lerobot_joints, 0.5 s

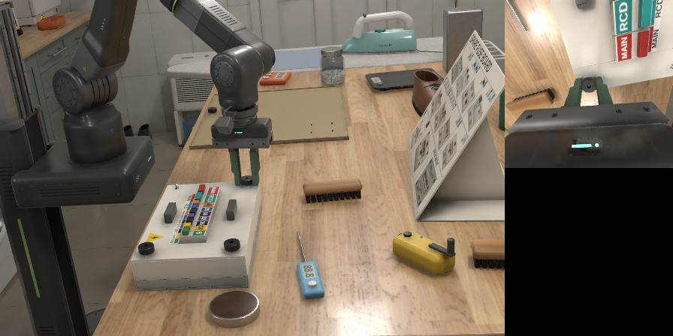R joints 32 44 80 0 56 66, 481 -338 935, -1 0 -100, -99 12 0, 25. Torso joints 481. Base. Camera 652 -1546 1460, -12 92 -38, 99 9 -10
{"j1.pos": 31.7, "j2.pos": 44.4, "j3.pos": 79.9, "j4.pos": -0.4, "j5.pos": 55.8, "j6.pos": 65.7, "grip.pos": 22, "t1.pos": 480.6, "forward.pos": 0.0, "left.pos": 0.0, "turn_left.pos": 0.0}

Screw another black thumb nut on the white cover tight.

{"j1.pos": 31.7, "j2.pos": 44.5, "j3.pos": 79.7, "j4.pos": -0.1, "j5.pos": 55.9, "j6.pos": 83.0, "grip.pos": 18, "t1.pos": 480.7, "forward.pos": 0.0, "left.pos": 0.2, "turn_left.pos": 0.0}
